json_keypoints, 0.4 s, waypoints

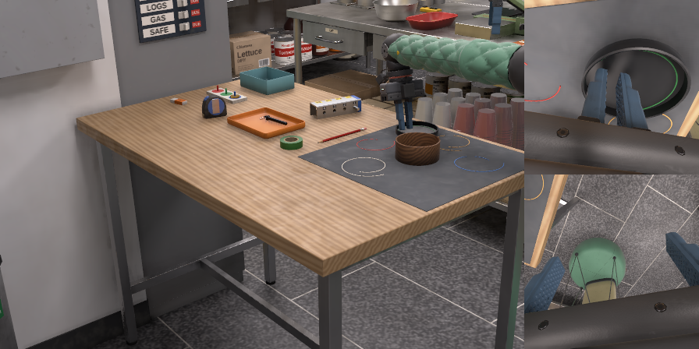R 668 -294 272, 0 0 -100, 0 -100 0, 110. L 893 -162 24, -14 24 -96, -87 -49 0, 12. Camera 843 1738 676, 22 -90 -39, -97 -22 -5
{"right": {"points": [668.1, -294.0, 391.5, 668.0, -228.8, 271.6, 667.9, -358.8, 271.4]}, "left": {"points": [909.5, -190.7, 139.0, 879.1, -170.0, 23.6, 907.0, -154.3, 23.5]}}

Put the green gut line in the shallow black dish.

{"right": {"points": [669.1, -293.0, 391.2, 668.8, -227.8, 271.4, 668.8, -357.8, 271.1]}, "left": {"points": [906.1, -184.9, 162.7, 861.3, -178.8, 45.8, 924.0, -143.4, 45.8]}}
